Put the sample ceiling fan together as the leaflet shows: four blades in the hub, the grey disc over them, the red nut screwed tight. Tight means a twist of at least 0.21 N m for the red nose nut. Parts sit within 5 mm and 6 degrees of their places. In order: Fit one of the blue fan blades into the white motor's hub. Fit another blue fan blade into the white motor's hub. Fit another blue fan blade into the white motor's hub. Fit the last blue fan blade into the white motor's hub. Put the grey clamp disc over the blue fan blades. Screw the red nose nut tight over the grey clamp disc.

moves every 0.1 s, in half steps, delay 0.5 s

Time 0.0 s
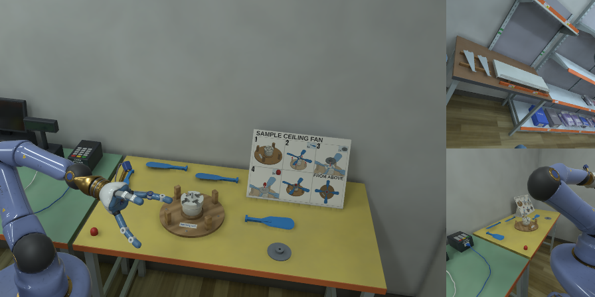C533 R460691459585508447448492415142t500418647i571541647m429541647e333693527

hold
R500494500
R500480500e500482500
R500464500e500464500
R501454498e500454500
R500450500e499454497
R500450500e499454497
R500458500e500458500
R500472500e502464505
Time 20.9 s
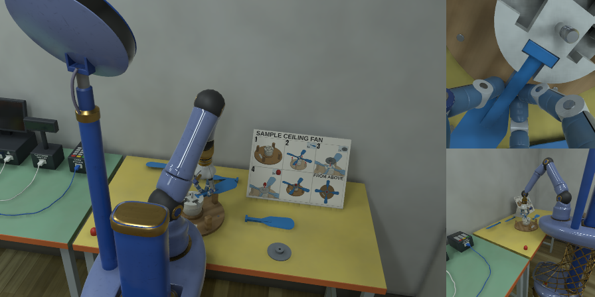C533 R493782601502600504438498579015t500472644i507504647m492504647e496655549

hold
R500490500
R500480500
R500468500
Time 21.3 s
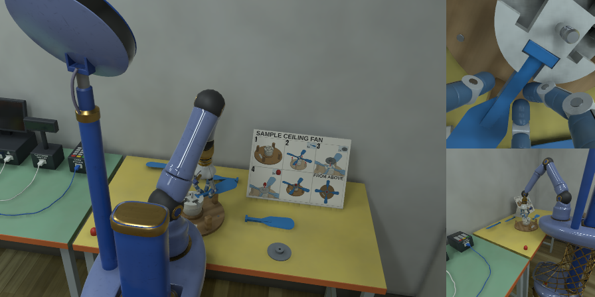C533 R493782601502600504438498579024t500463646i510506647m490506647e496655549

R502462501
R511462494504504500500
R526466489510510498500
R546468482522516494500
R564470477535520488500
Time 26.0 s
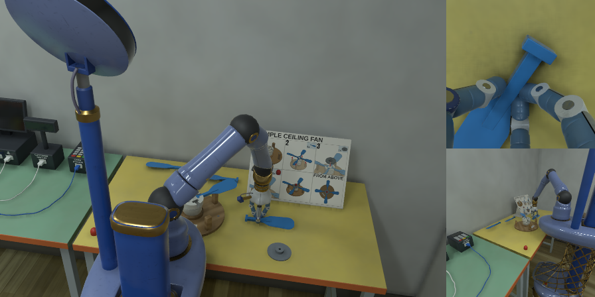C533 R549800585500600500514500599009t500475647i506503648m494503648e524672543

R500480500
R500474500
R500468500
R498468499
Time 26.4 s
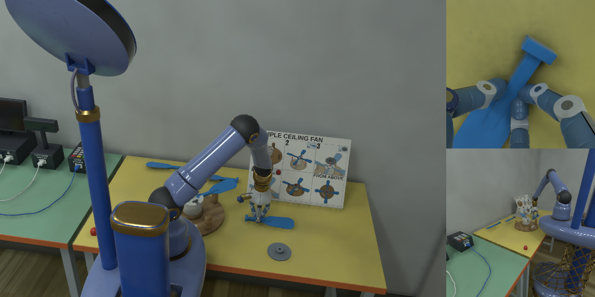C533 R549800585500600500514500599007t500477646i506502647m495502647e524672543

R499472502
R500480500
R500488500
hold
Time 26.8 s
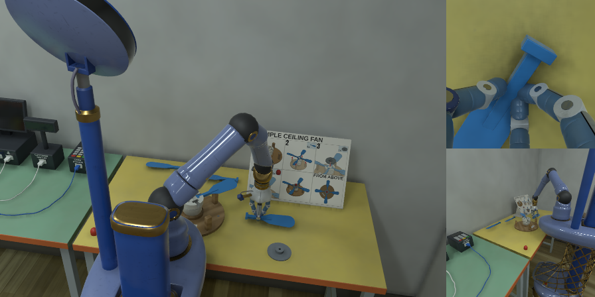C533 R549796585500600500514500599007t500477646i506502647m495502647e522669541

hold
hold
R493480501503502497500
R482460501508506492500
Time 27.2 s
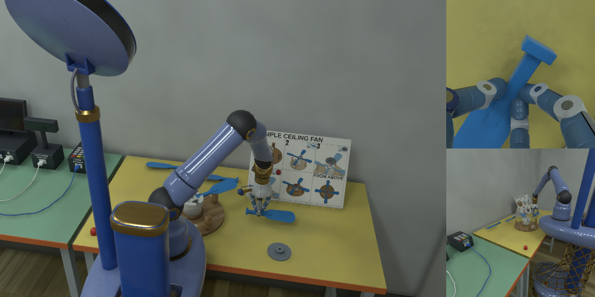C533 R549790585500600500514500599007t500477646i506502647m495502647e521666539

R464446503518512483500
R447442502529520477500
R431444500537526478500
R417448496539532484500
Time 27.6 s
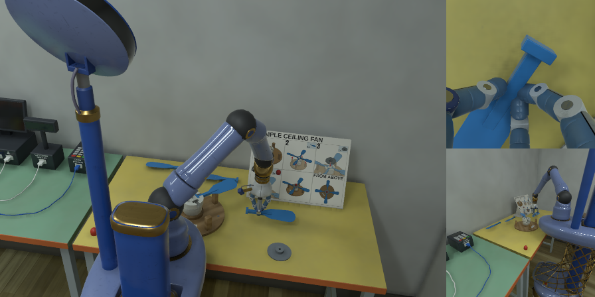C533 R548789585501600500514499599007t500477646i506502647m495502647e520665539

R407456490531536498500
R398466484521540513500
R400480476503542523500
R404494471489540528500
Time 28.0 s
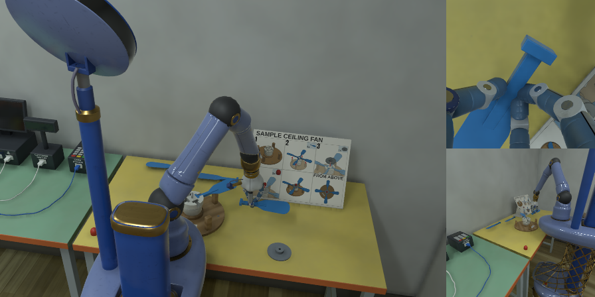C533 R536776585519596522529473592007t500477646i506502647m495502647e502650535

R412504472475536529500
R421508476466530525500
R431512484466524520500
R442516489472520515500
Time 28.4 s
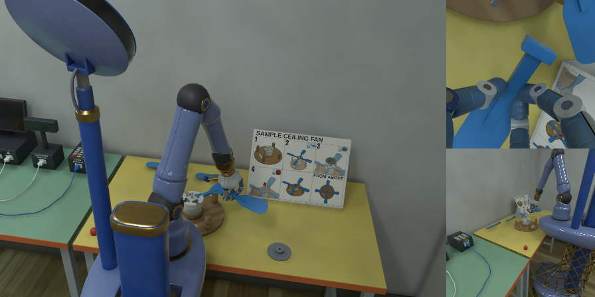C533 R514769581518595526558468575007t500477646i506502647m495502647e482641529

R462524493484514508500
R481528499492508503500
R493518501495504502500
R497506501
